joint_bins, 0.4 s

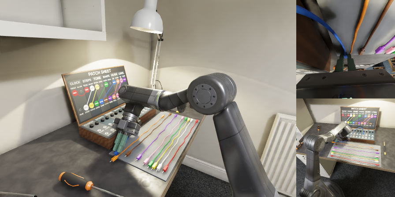R joints -14 43 54 40 97 72, 577 223 765, -36 57 -74, -85 -53 0, 10. Torso joints 135. Camera 66 427 1183, 78 -52 -33, -54 -84 5

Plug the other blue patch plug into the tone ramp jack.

126 124 128 122 126 122 0 128
